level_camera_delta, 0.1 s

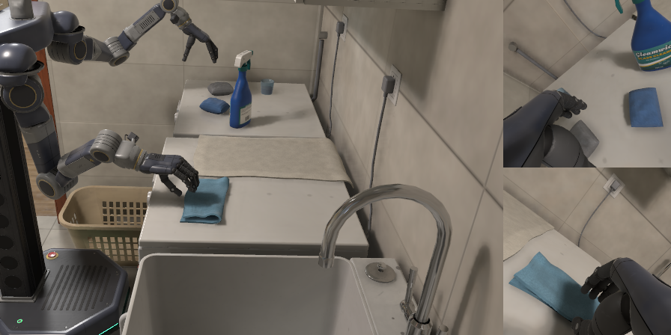R -143 704 1178, 51 86 -2, 86 -51 -3, 34, tips 15 22 125, 21 71 126, 4 71 125, -13 73 121, -27 74 110. L -176 566 1936, 0 100 0, -100 0 -4, 96, tips 15 12 123, 21 -106 124, 4 -106 125, -13 -107 122, -28 -104 102. Camera 744, 2 47 88, 100 -5 0

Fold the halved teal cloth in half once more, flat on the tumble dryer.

R504509501500498516499t500500500i500500500m500500500r500500500l500500500 L500500500
